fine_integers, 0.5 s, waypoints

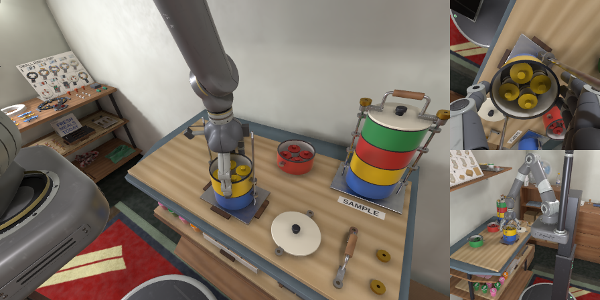R 462 -109 147, 4 0 -100, 86 51 3, 139, tips 0 -82 176, 30 79 178, 0 80 178, -30 79 178. Base. Camera 115 -411 582, 58 52 -62, 60 -79 -11
46164,-10876,14711,15385,26986,303,13854,0,-8186,17574,3034,7880,17840,0,7998,17755,-3034,7889,17835,0,0,0

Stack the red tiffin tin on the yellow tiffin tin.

47236,-10804,19051,15342,27052,245,13839,0,-8216,17591,3034,7923,17829,0,7975,17758,-3034,7932,17824,-17,0,-4
